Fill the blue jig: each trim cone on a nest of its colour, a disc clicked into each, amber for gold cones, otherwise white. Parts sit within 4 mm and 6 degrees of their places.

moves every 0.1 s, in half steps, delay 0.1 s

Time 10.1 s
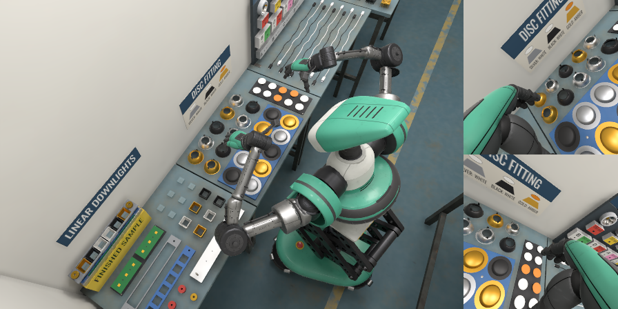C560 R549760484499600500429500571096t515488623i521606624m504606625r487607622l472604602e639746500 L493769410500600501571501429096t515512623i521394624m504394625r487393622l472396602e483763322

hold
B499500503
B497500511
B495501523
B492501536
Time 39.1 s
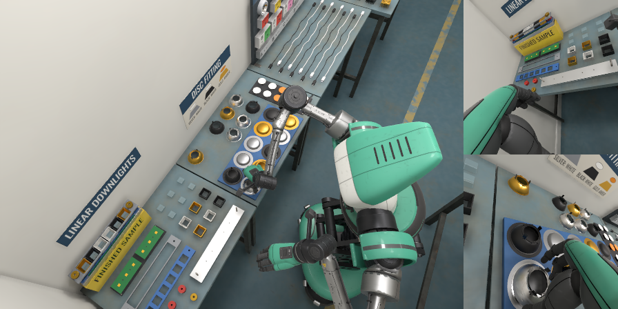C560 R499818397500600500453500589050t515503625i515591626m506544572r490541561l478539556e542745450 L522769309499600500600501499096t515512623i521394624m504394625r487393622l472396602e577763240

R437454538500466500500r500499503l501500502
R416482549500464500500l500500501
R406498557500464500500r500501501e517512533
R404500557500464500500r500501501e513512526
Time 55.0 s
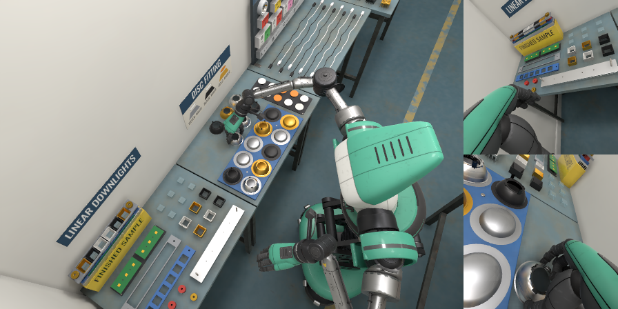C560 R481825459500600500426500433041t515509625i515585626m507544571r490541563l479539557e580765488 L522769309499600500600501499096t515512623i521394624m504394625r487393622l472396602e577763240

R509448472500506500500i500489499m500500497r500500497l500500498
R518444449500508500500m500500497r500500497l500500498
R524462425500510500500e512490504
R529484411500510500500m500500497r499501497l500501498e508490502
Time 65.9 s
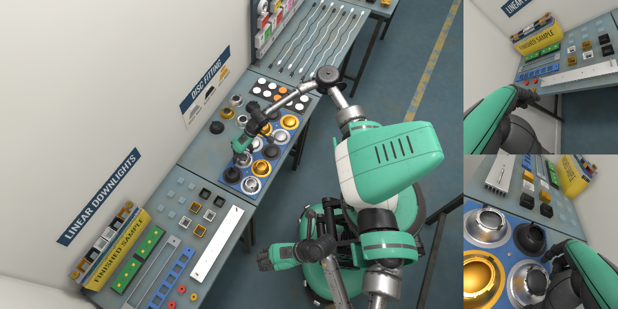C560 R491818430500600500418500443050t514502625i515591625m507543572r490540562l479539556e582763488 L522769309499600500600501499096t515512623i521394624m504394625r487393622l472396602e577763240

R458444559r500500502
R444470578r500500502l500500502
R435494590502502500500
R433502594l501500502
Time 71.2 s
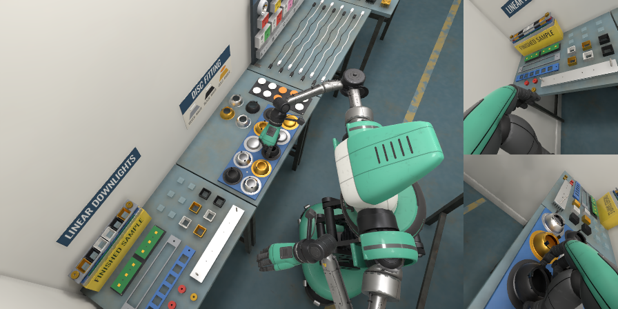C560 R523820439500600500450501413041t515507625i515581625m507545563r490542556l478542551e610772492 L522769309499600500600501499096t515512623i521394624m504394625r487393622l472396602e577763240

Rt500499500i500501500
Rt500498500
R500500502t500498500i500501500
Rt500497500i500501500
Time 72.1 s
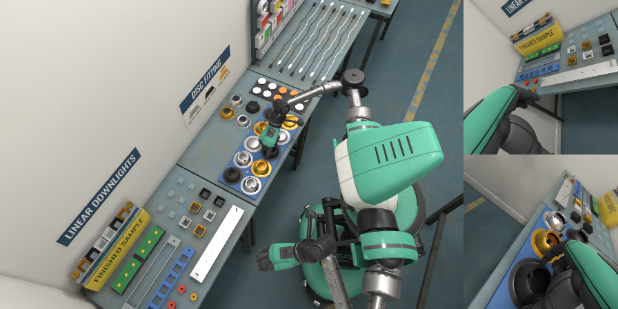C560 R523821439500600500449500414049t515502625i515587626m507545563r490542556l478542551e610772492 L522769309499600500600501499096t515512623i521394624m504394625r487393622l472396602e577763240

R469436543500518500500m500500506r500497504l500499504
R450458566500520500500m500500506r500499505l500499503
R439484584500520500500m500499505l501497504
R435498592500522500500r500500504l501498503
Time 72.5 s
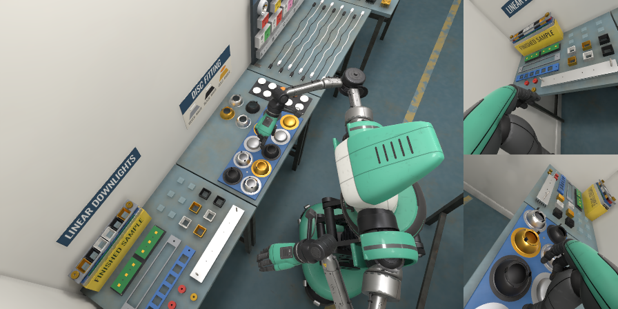C560 R517809447500600500439500420049t515503625i515590626m507544570r490540561l478541555e609771492 L523769309499600500600501499096t515512623i521394624m504394625r487393622l472396602e577763240

R433500594500522500500m499500502r500500502l501499503
R433500594502520500500r500500502
R433502594502520502500m500500501r500500502
R435504592502520502500l500500501
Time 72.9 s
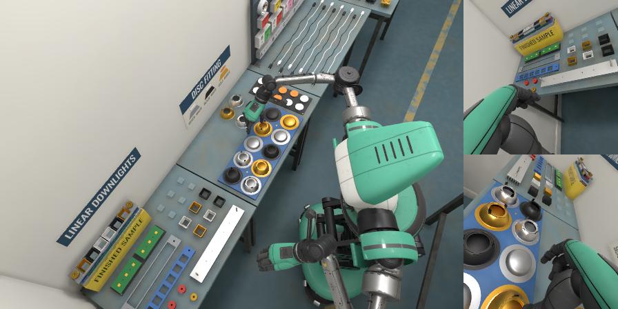C560 R504809466501600499428500430049t515503625i515590626m506544574r490540565l479538558e601769492 L523769309499600500600501499096t515512623i521394624m504394625r487393622l472396602e577763240

R439510586502520500500
R456524561502514500500
R477536533
R492528514
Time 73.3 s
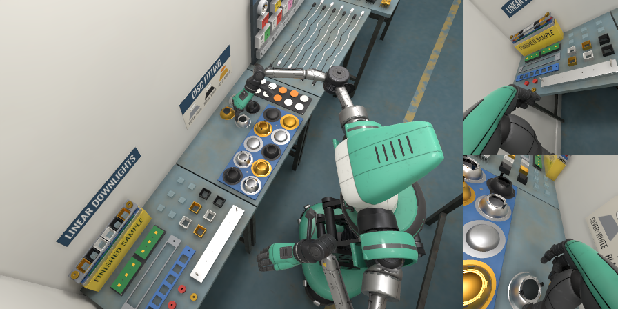C560 R492811483501600499420500440049t515503625i515590626m506543574r490540566l479538559e592767491 L522769309499600500600501499096t515512623i521394624m504394625r487393622l472396602e577763240

hold
hold
hold
R500510500
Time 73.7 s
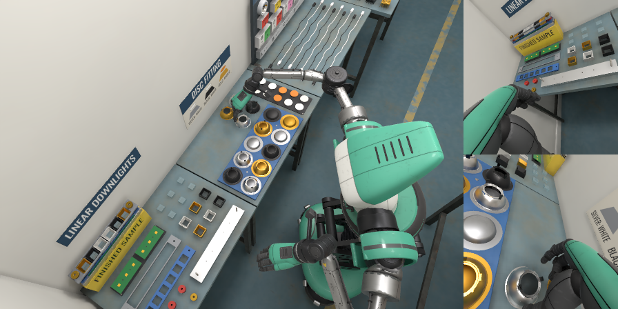C560 R491815484500600500420500440049t515503625i515590626m506543574r490540566l479538559e591767491 L522769309499600500600501499096t515512623i521394624m504394625r487393622l472396602e577763240

R500524500
R500534500
R500536500t500501500i500498500
R502534500t500503500i500496500
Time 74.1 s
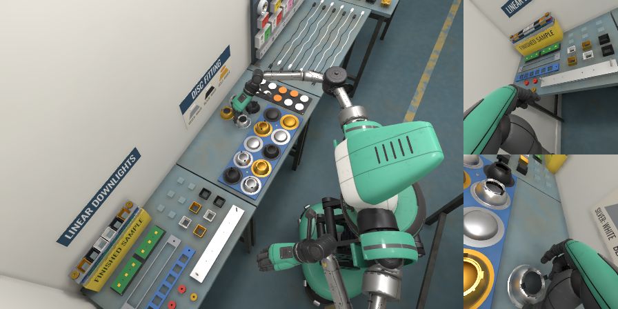C560 R490819484500600500420500440049t515503625i515590626m506543574r490540566l479538559e591768491 L522769309499600500600501499096t515512623i521394624m504394625r487393622l472396602e577763240

R502530498i500496500
R502518500t500503500i500496500
R500506500t500503500i500496500
Rt500502500i500497500l500501500
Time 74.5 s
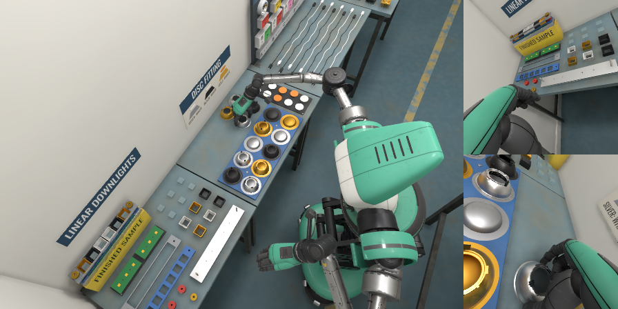C560 R491825484500600500420500440045t515506625i515587625m506543574r490540566l479538559e590768491 L522769309499600500600501499096t515512623i521394624m504394625r487393622l472396602e577763240

Rt500506500i500493500m500500498r500500498l500501499
Rt501511500i501489500m500500497r500500497l501500497
R500498500500502500500m500500497l501501497
R500482500500508500500t500512500i501489500m500500497r500500497
R500460498500514500500i501489499m500500497r500500497l501500498
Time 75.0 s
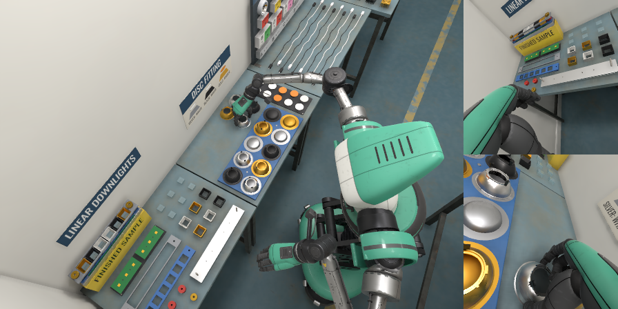C560 R491825484500600500419500441042t515507625i515584626m506543571r490540564l479539557e590768491 L522769309499600500600501499096t515512623i521394624m504394625r487393622l472396602e577763240

R504434486500522500500t500512499m500500497l500500498
R511422468500530500500m500500497r500500497l500500498
R522440441500534500500
R533468417500534500500t501511500m500500497r500501497l500501498
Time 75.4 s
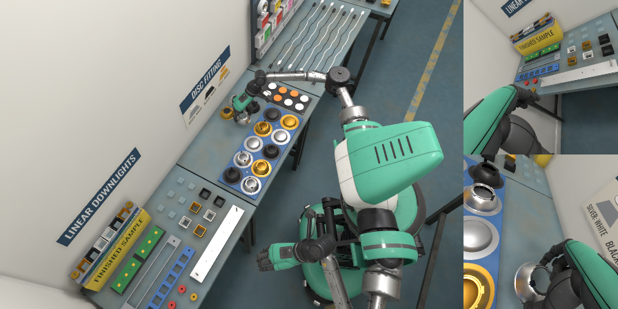C560 R491813481500600500411500454041t515508624i515583625m506543568r490540561l479540554e595768491 L522769309499600500600501499096t515512623i521394624m504394625r487393622l472396602e577763240

R537490403500534500500
R537498401500536500500m500500497r500501498l500501498
R535508405498534500500
R531518415498530500500m500501498r499501498l500501499
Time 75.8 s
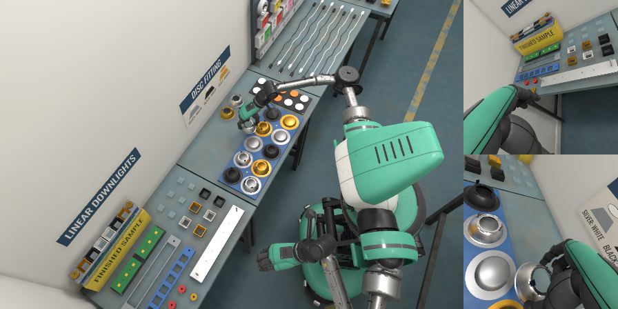C560 R498809463500600501403500477040t515508625i515583625m507543565r490541558l479541552e603769492 L523769309499600500600501499096t515512623i521394624m504394625r487393622l472396602e577763240

R520530445498518498500
R509536474
R502528494
hold
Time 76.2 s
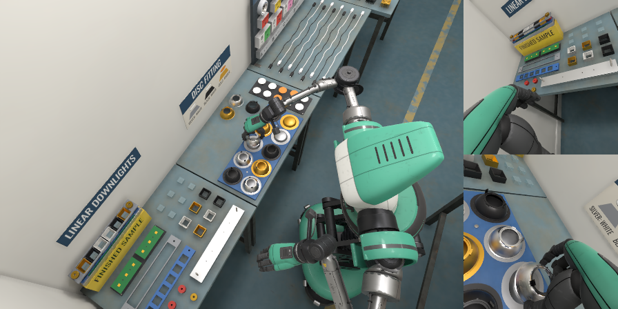C560 R503815451500600500400500491040t515509625i515583625m507544563r490542556l478542551e603769492 L522769309499600500600501499096t515512623i521394624m504394625r487393622l472396602e577763240

Rt501512499i500488499m500501500r500501499
hold
R500500500
R500510500
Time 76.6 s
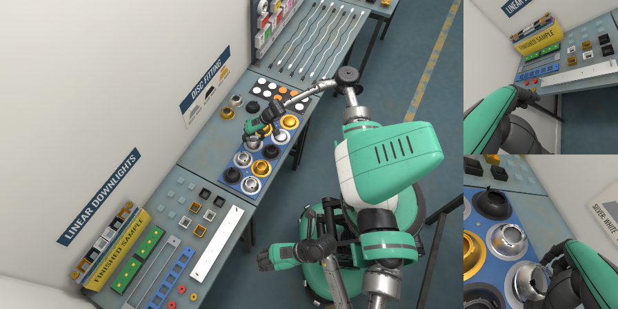C560 R503816451501600500400501491040t515509625i515583625m506545563r490542556l478542551e603769492 L523769309499600500600501499096t515512623i521394624m504394625r487393622l472396602e577763240

R502520500
R502524500
R500522500500502502500t500509500i501491500
R500514500t500503500i500497500
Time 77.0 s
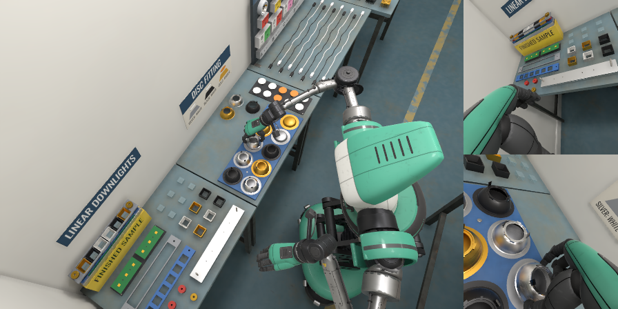C560 R503820451501600500400501491040t515509624i514583625m506545563r490543556l478542551e603769492 L522769309499600500600501499096t515512623i521394624m504394625r487393622l472396602e577763240

R500508500t500499500i500501500
Rt500498500i500501500
Rt500498500i500501500
Rt500498500i500502500
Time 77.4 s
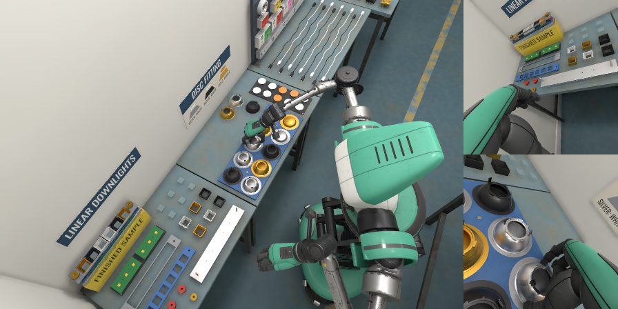C560 R503822451500600500400500491043t515507624i514585625m506545563r490543556l478542551e603769492 L522769309499600500600501499096t515512623i521394624m504394625r487393622l472396602e577763240

Rt500495500i500506500m500499502r500499501l500499501
Rm500499505r500497503l500500503
R500496500t500498500i501503500m500500506r500498506l501498505
R502476500500504500500m500500506r500499504l500499503
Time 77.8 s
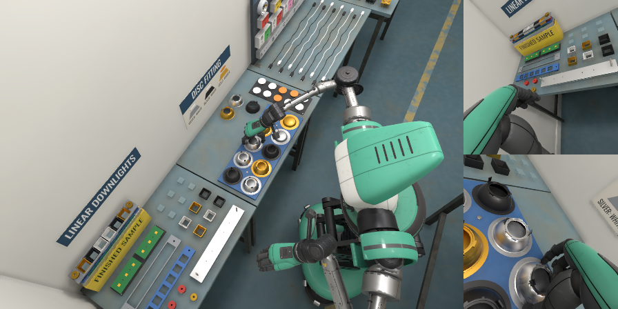C560 R503822451500600500400500491050t515503625i514590625m506544565r490541557l478541552e603769492 L522769309499600500600501499096t515512623i521394624m504394625r487393622l472396602e577763240

R498454504500508500500m500500506r500500503l501498505
R483440521500514500500m500499505r500501504
R469440545500516498500l501499503
R452458573500518498500r500501503l500500502
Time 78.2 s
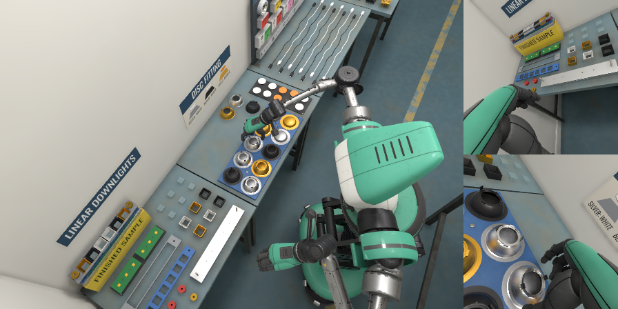C560 R502814452500600500400500497050t515503625i515590625m506544573r490540562l478539558e602768492 L523769309499600500600501499096t515512623i521394624m504394625r487393622l472396602e577763240

R439484588500520500500r500500502
R435498594502520500500
R435500594502520500500
R435500594502520502500e454492495
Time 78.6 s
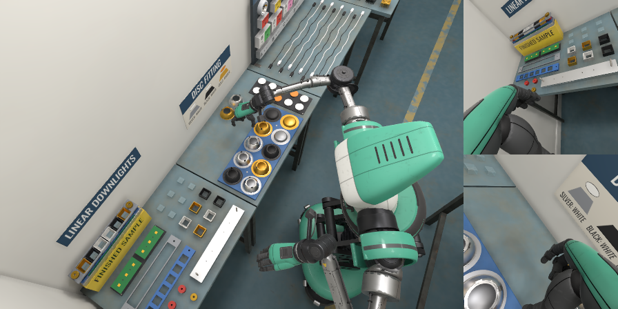C560 R490809469501600499401501511049t515503625i515590625m506544574r490541566l478539560e596768492 L522769309499600500600501499096t515512623i521394624m504394625r487393622l472396602e577763240

R435502596502520502500e450488492
R435502596502520502500e444486486
R439510590502520500500
R456524563
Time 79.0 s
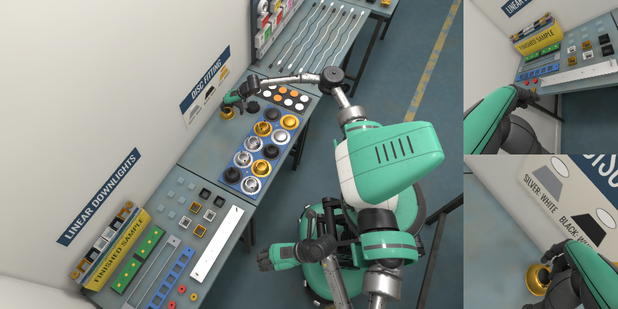C560 R477809489501600499403501525049t515503625i515590625m506544574r490541566l478539560e585766489 L523769309499600500600501499096t515512623i521394624m504394625r487393622l472396602e577763240

R477536535502506502500
R494526516
R500510504
hold
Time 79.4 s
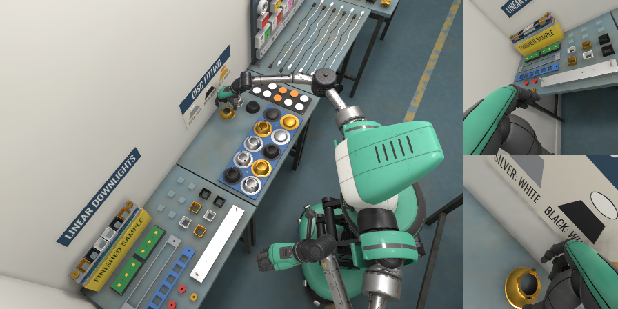C560 R471815498500600499405501530049t515503625i515590625m506544574r490541566l478539560e579766487 L522769309499600500600501499096t515512623i521394624m504394625r487393622l472396602e577763240

hold
R500512500
R500526500
R500536500
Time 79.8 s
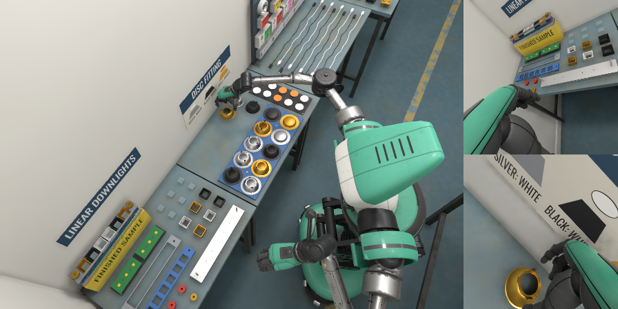C560 R471815498500600500405500530049t515503625i515590625m506544574r490541566l478539560e579766488 L522769309499600500600501499096t515512623i521394624m504394625r487393622l472396602e577763240

R500536500t500502500i500496500
R500534498t500504500i500494500
R500530498i500494500
R500516498t500504500i500496500
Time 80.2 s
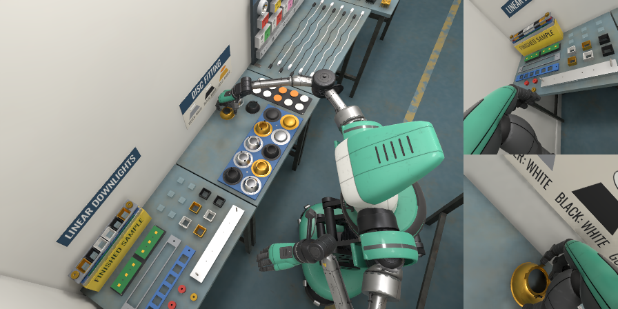C560 R471823498500600500405500530046t515504625i515587625m506544574r490541566l478539560e579768487 L522769309499600500600501499096t515512623i521394624m504394625r487393622l472396602e577763240

R500506500t500499500i500499500
Rt500504500i500494500l501500499
Rt500509500i501490500m500500497r500500497l501500497
Rt500513500i501488500
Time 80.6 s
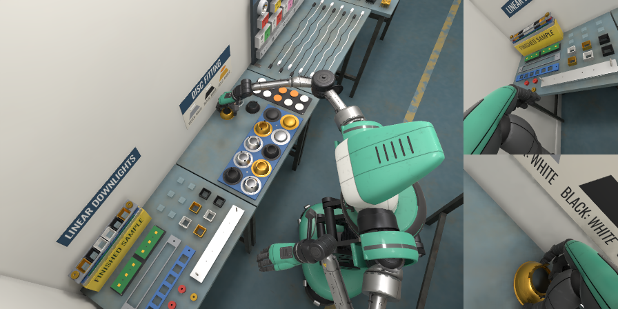C560 R470825498500600500405500530044t515505624i515584625m506544574r490541566l479539559e578768487 L523769309499600500600501499096t515512623i521394624m504394625r487393622l472396602e577763240

R502498500500498500500m500500497r500500497
R500480500500490500500t501513500i501488500m500500497r500500497l501501497
R502458500500480500500i501488499m500500497
R508436498500472500500m500500497r500500497
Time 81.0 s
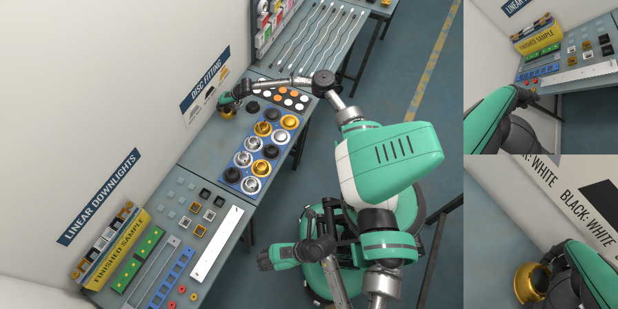C560 R470823498500600500403500526042t515507625i515583626m506544570r490541562l479540556e579768487 L522769309499600500600501499096t515512623i521394624m504394625r487393622l472396602e577763240

R522430495500466500500m500500497r500500497l500500498
R542442491500462500500
R564464486498462500500t500512499m500500497r500501497l500500498
R577484484498462500500
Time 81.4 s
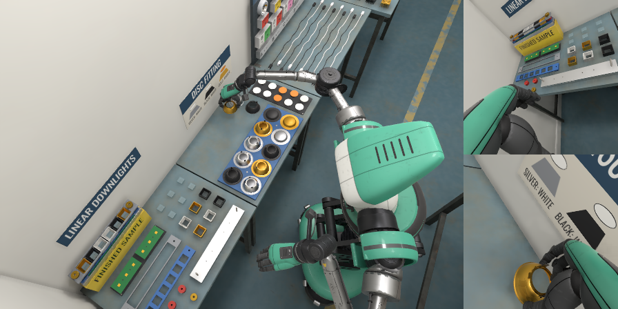C560 R477811496500600500400500502041t516507625i516582625m507544566r490540559l479540553e583767489 L522769309499600500600501499096t515512623i521394624m504394625r487393622l472396602e577763240

R581494482498462498500
R581500482500462498500m500501498r499501499l500501499
R581502480500462498500
R583502483498462500500e562510502
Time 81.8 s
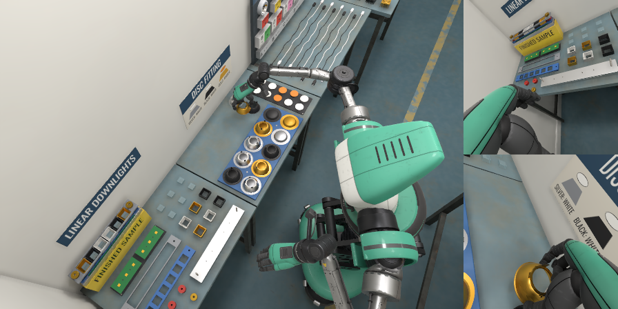C560 R493809493500600501403500475041t515508624i516582625m507544564r490542557l479541552e597768492 L522769309499600500600501499096t515512623i521394624m504394625r487393622l472396602e577763240

R583500483498462500500r500501499l500501499e558514502
R581500482498462498500e554514500
R581498480498462498500e550512498
R583500481498462498500e550512494
